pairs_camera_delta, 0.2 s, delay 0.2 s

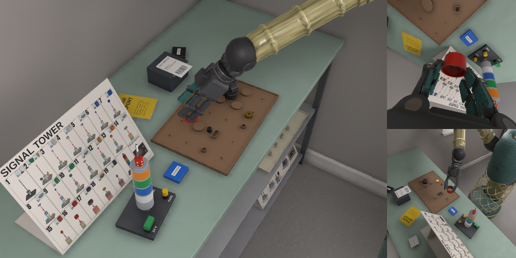R -15 -62 1254, -60 55 58, 1 73 -68, 49. Base. Camera 1122, 0 -68 -74

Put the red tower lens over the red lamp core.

position x=-49 y=+18 z=-88 rotation rx=+0.3 ry=+8.6 rz=+9.2 grip=-10 | base forward=+0 left=+0 turn_left=+0.0
